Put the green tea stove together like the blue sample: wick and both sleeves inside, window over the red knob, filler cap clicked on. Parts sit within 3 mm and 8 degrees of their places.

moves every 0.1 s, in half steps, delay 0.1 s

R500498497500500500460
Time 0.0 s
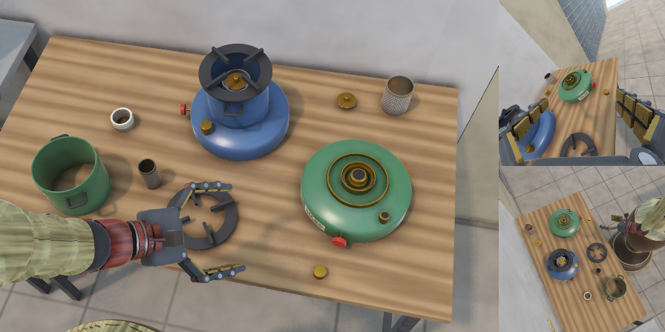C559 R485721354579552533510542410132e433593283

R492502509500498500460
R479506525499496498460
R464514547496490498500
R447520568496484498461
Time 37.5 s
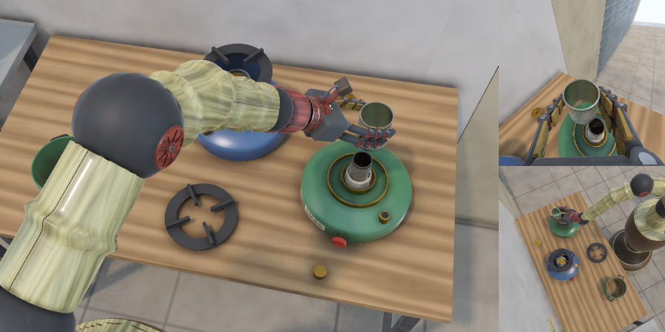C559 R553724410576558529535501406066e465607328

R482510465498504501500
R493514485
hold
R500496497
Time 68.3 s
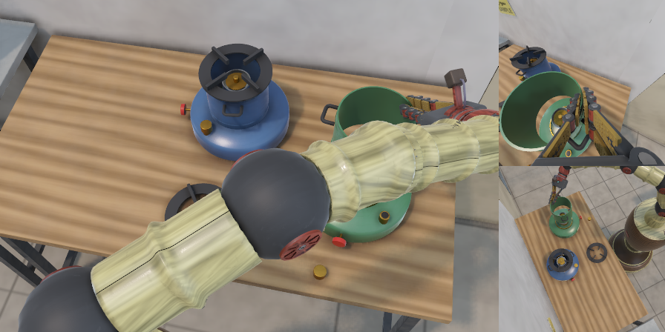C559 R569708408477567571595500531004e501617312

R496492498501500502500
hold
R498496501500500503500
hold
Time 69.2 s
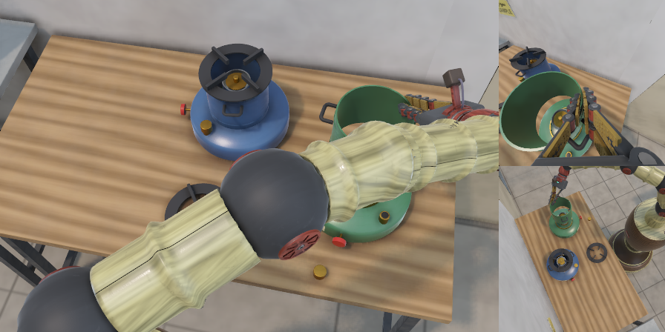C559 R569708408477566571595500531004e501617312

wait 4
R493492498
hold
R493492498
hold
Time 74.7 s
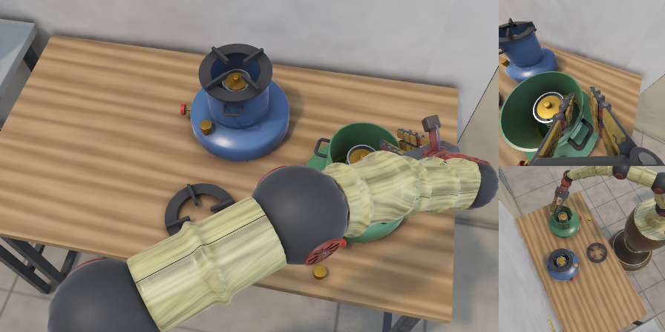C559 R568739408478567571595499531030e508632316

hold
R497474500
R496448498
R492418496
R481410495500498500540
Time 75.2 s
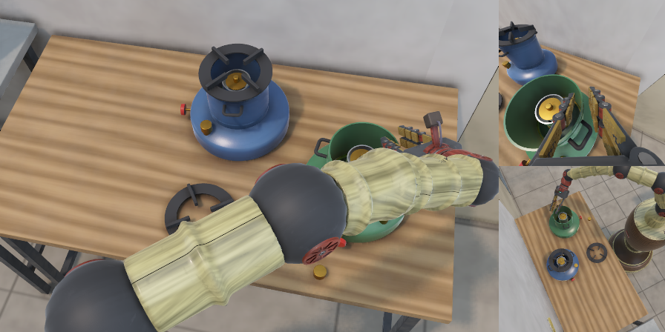C559 R568735408478567571595499531030e506629315

R452416492500498500540
R423438488500498500540
R401460482498498501540
R392476482498496501540
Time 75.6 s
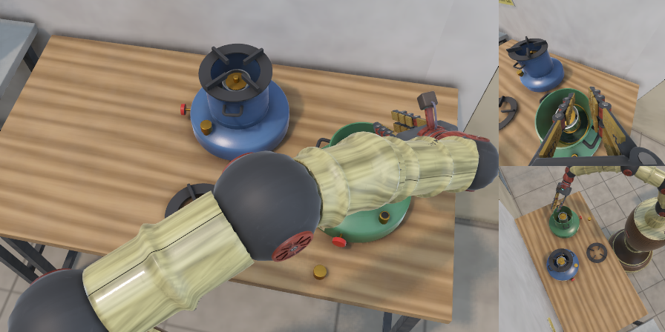C559 R559719406478567571595498531030e497617312

R387494481498496501540
R388504480498496501540
R388512480498496501536
R390518481498496501500
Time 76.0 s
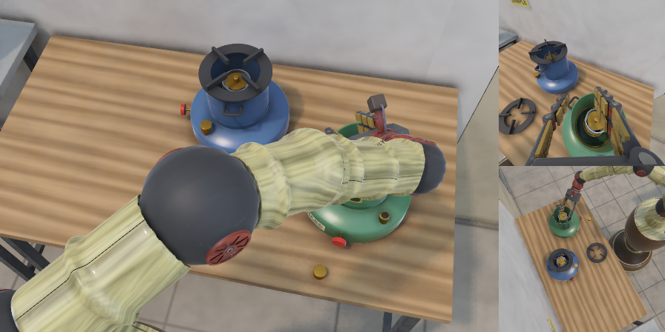C559 R537717402477567570595498533059e483607307

R390526481498496501500
R391530480498496501500
R394534480498496501500
R397540481498496501500
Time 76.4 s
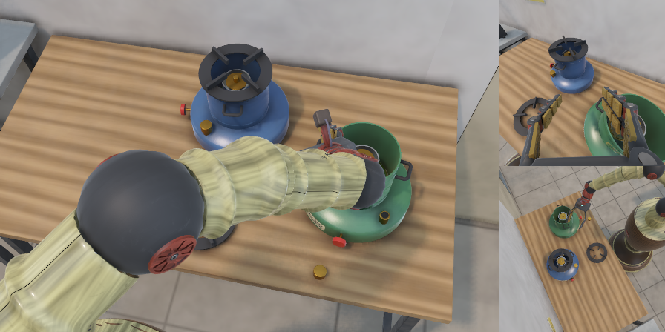C559 R515723398475568570594499534086e471603304

R400546481498496501500
R404552483498496501500
R409560483498496501500
R414568482498496501500
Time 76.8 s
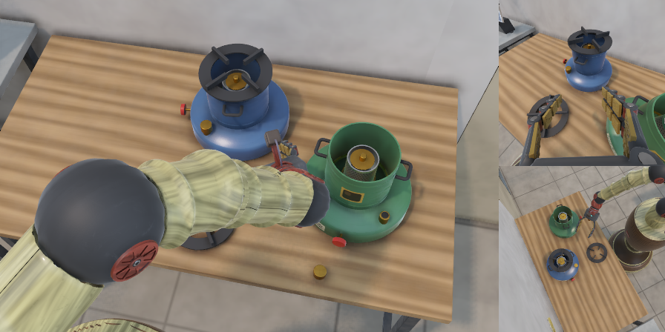C559 R494732395474568568593499536086e463604302

R423576485
R432582486498498501500
R450584489
R467578491500498500500
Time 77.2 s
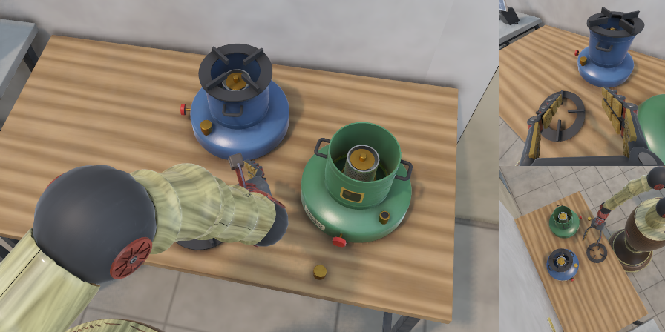C559 R478749392472569567593500538086e461611305

R482562494
R493542495
R500518497
hold
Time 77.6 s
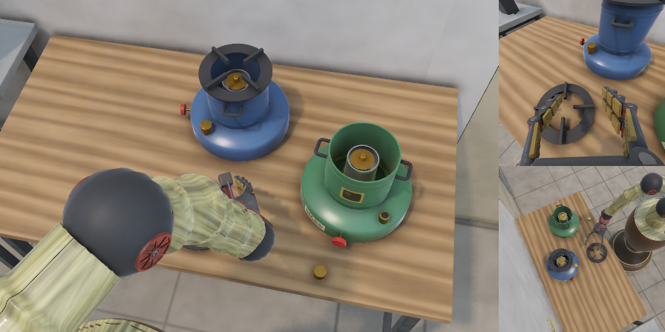C559 R473763391471569567592500539086e463621310

hold
hold
hold
hold
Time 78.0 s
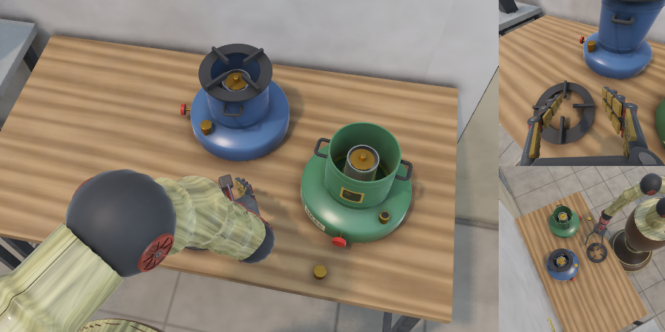C559 R473763391472569567592500539086e463621310

R502498499
R503498500
hold
hold
hold
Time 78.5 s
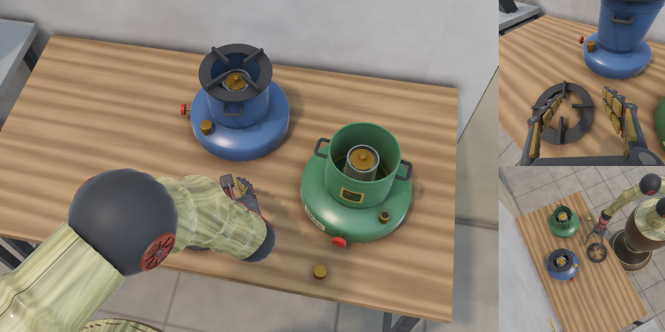C559 R473763391472569567592500539086e464622310

hold
hold
R500498497
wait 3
R500518500500500500490
R500540503e520532528
R497554503e527540537
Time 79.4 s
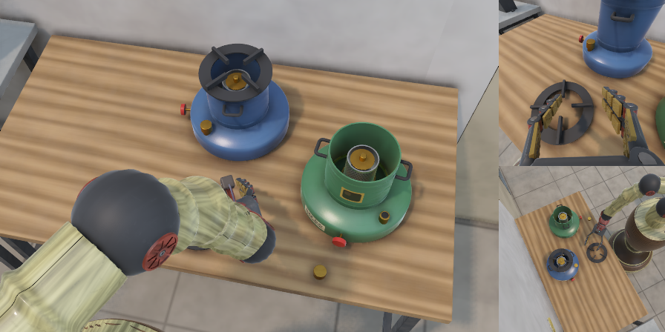C559 R474766391472569567592500539086e464623311

R500550503
R499538498
R500524497
R499510496
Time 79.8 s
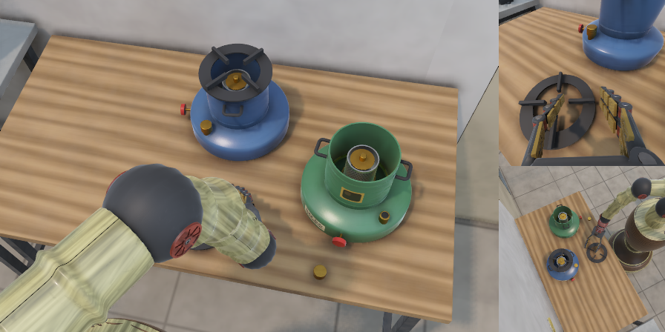C559 R473776392471569567592501539076e469630316

hold
hold
R500496500500502500473
hold
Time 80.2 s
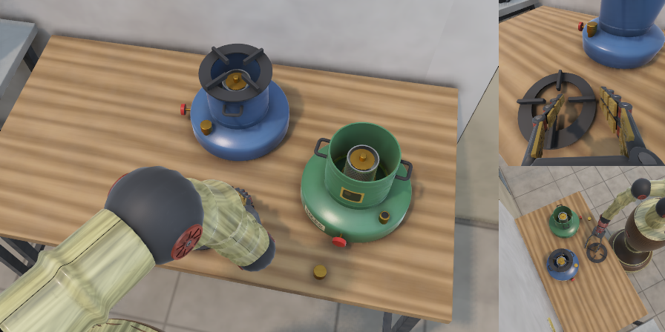C559 R473777392472569567592500539076e469632317

hold
R500498497
hold
hold
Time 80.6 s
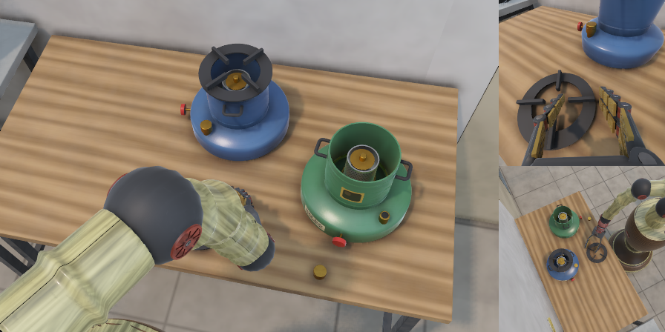C559 R473777392472569567592501538072e469632317

hold
hold
hold
hold
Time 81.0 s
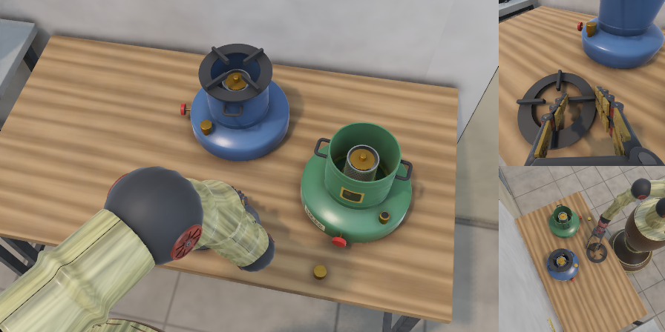C559 R473777392472569567592501538059e469632317

hold
hold
hold
hold
R502472499500502500500
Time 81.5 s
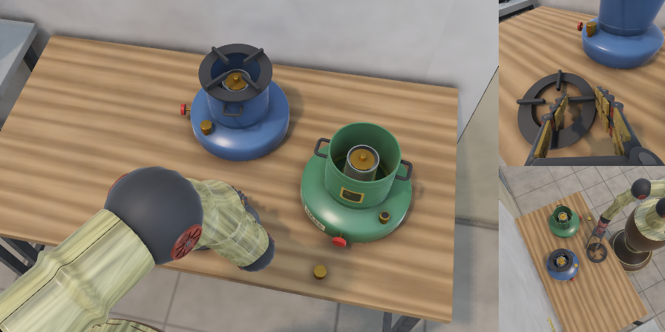C559 R473777392472569567592501538058e469632317

R505444496500508500500
R516410495500516500500
R527392489501524502500
R544384490501530502500
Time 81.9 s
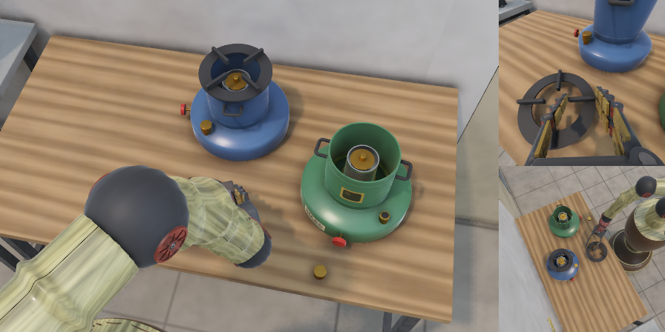C559 R476765391479570569595499530058e462619309

R554390490500536503500
R561400492500538503500
R562410491501538502500
R564418490501540502500
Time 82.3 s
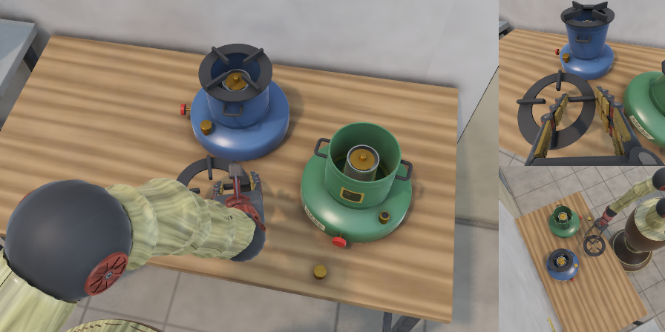C559 R485747389495569572600499508058e454608299

R564422490501540502500
R562426491501540502500
R562432494501540502500
R562436494501542502500
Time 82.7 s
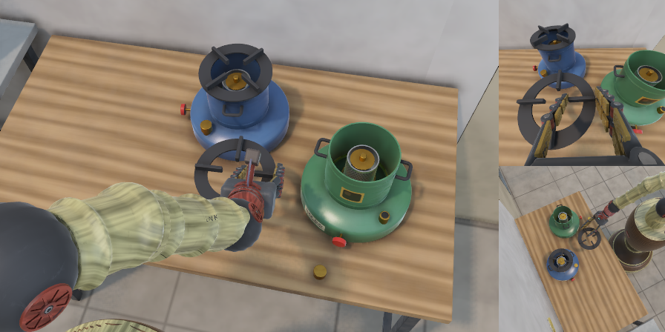C559 R498732388515569571598499480058e446601290

R565438494501540502500
R566440496501540502500
R567444497501540502500
R570446497503540500500
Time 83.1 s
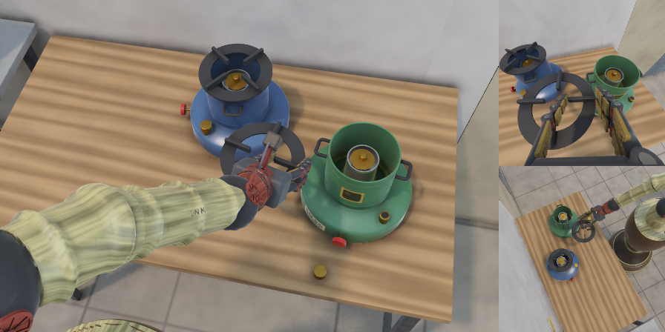C559 R513719387537570562586499449058e439600283

R571450499503540500500
R577456500503540500500
R582464503503540500500
R592484505504540499500e534532542
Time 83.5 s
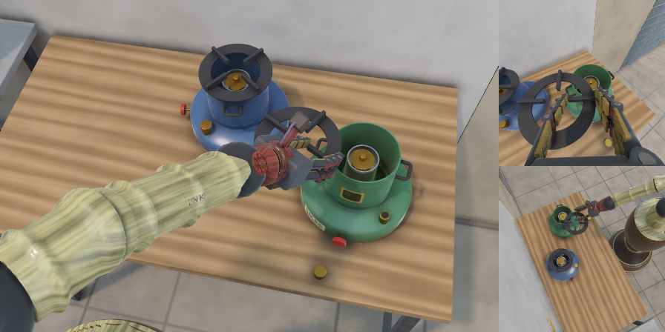C559 R526712387551570550571499429058e438607281

R593506507504538499500e549522561
R575536506503532497500
R549556504502524499500e537544549
R522554498503516497500e529534539
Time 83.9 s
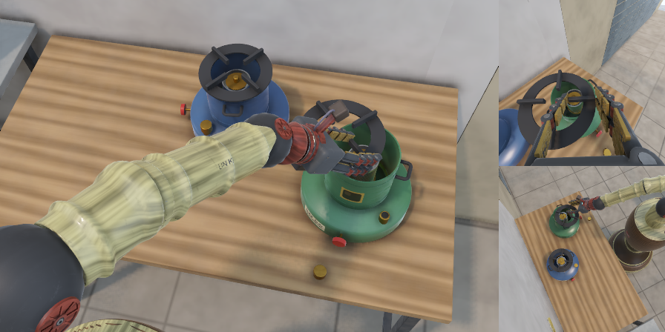C559 R544714389563570535549499413058e446613292

R505538496504508499500e519518526
R497518497e511512517
Re506504508
R500494500503500500500
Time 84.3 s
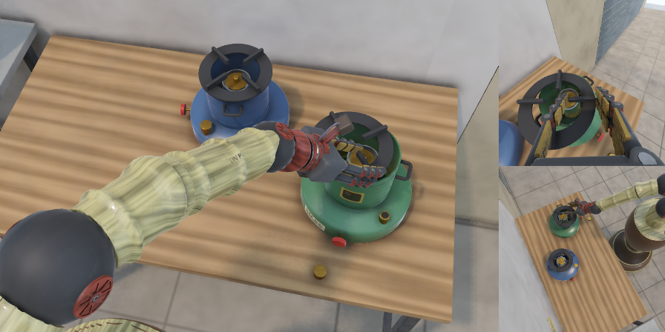C559 R547724388566569530542499409058e449618297

R499496498
hold
hold
hold
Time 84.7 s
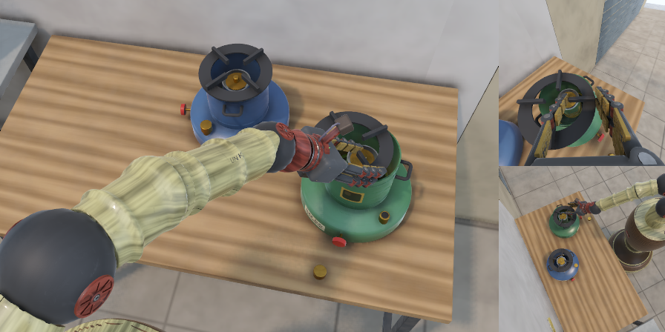C559 R547724388566569530542500409058e450618297

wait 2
R512494498504500502500
R526494500506502501500
R536496499
R533500499
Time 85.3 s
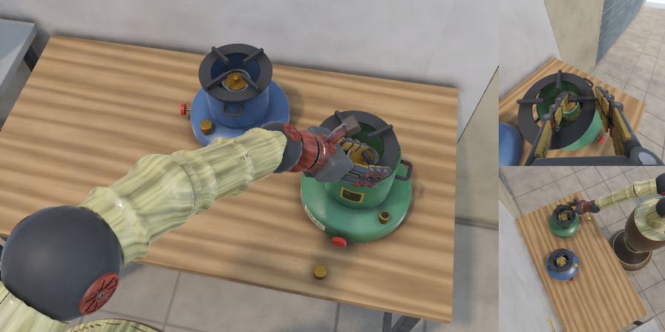C559 R551725389566569530541501409058e451618298

R522502498
R510504497
hold
R499496498
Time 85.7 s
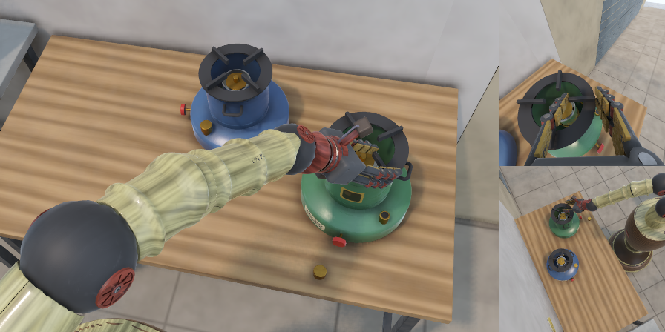C559 R555727389566569530541501409058e454620300

hold
R497494500503500500500
hold
hold
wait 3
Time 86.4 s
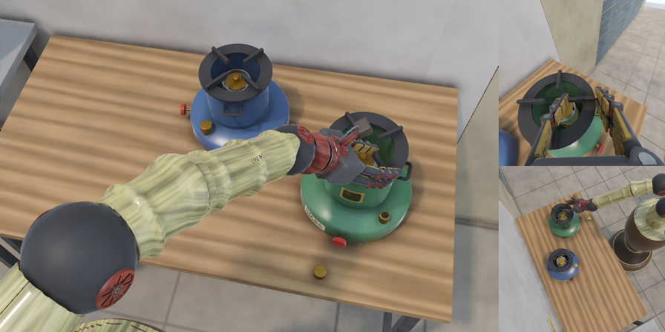C559 R555727389566569531541501409058e454620300

hold
R497494497
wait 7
R497498497
R497500497
R499502498
R497500500
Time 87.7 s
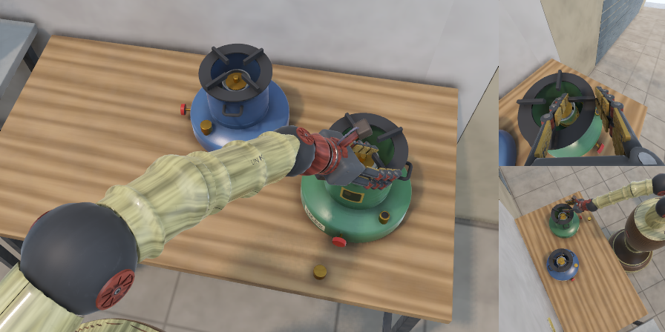C559 R555727389566569531541501409058e454621300

R497502500
R497504497
R497504497
R497504497
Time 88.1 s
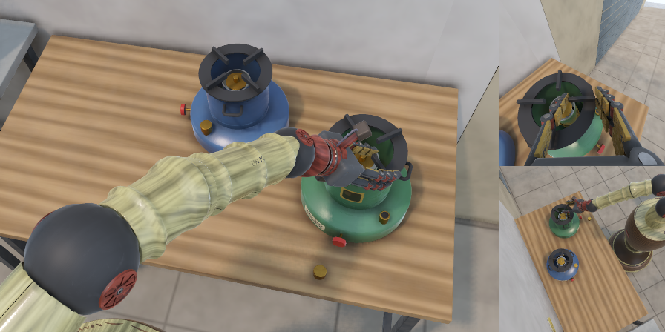C559 R555729389566569531541501409058e454622300

R497504500
hold
R497494497
R497494497
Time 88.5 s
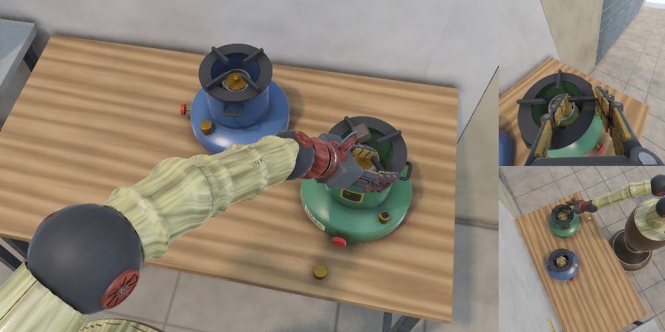C559 R555730389566569531541501409058e455623301

hold
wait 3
R499496498500500500518
hold
hold
